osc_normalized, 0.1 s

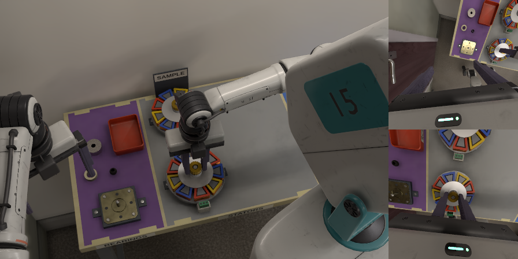R 455 27 69, 0 0 -100, -37 -93 0, 33. L 480 340 284, 0 0 -100, 0 -100 0, 128. Camera -10 344 1140, 44 -30 -85, -57 -82 -1

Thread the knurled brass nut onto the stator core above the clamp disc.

[0.000, 0.000, 0.000, 0.000, 0.000, -0.353, 0.58, 0.000, 0.000, 0.000, 0.000, 0.000, 0.000, -1.00]
